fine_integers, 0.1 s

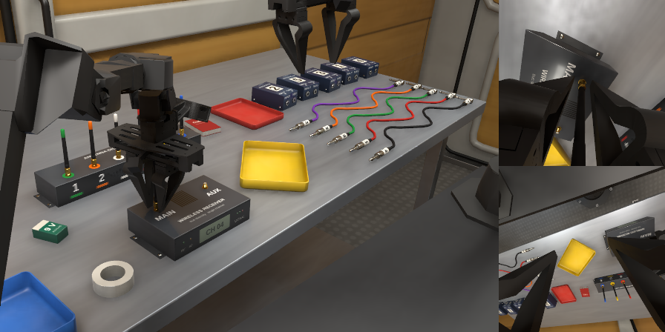R 275 -111 1119, -5 -7 -100, 2 100 -7, 66. L 391 85 905, -3 0 -100, 97 24 -3, 22. Camera -161 445 1305, 63 -63 -46, -69 -72 5
27487,-11080,111943,-321,-30858,1034,6600,39130,8524,90481,-19194,-24620,278,2158

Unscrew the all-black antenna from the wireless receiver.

27483,-11087,111936,-321,-30863,1052,6600,39194,8392,90797,-19211,-24647,318,2176
